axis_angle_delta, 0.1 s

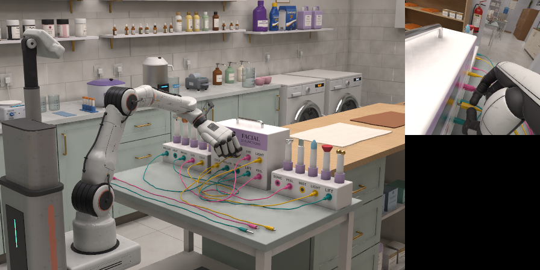R 725 -58 118, 39 -14 -91, -10 -99 11, 0, tips 25 51 155, 27 78 156, 9 64 89, -14 61 79, -31 59 72. Base. Camera -1011 -1597 746, 69 69 -22, 70 -71 0

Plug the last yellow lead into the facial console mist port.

position: 0.5 0.1 -0.1; rotation: -0.23 -0.87 0.44 0.1; thumb: 0.1 0.9 -0.4; index: 0.1 -0.7 -0.4; middle: 0.0 -0.1 0.0; ring: 0.0 0.0 0.0; little: 0.1 0.0 0.0
base: 0.0 0.0 0.0
